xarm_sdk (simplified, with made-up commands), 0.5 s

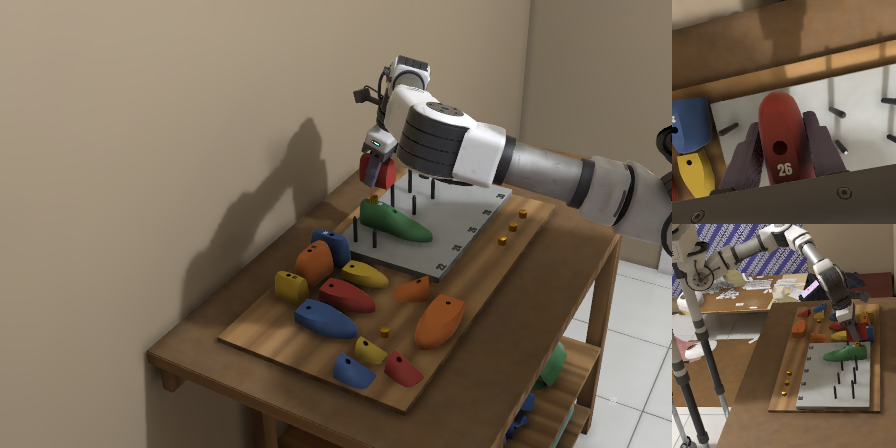R 818 -216 133, 31 -2 -95, -6 -100 0, 35. Base. Camera 199 1065 928, 41 -74 -54, -89 -46 -4
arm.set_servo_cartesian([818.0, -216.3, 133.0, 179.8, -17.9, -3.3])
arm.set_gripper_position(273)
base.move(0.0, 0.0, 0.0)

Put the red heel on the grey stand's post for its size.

arm.set_servo_cartesian([809.4, -275.7, 113.9, 179.7, -18.0, -3.3])
arm.set_gripper_position(185)
base.move(-0.2, 0.0, 0.0)
